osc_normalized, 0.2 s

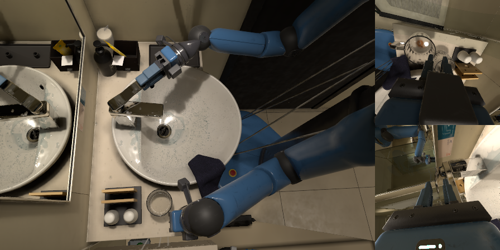R 579 120 246, 56 81 -17, -10 -14 -98, 28. L 356 467 148, 17 15 -97, 92 33 21, 22. Camera 402 435 909, 2 -32 -95, -96 -28 8

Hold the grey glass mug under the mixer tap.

[0.000, 0.000, 0.000, 0.000, 0.000, 0.000, 0.39, 0.009, 0.003, -0.115, -0.099, 0.111, 0.015, 0.53]
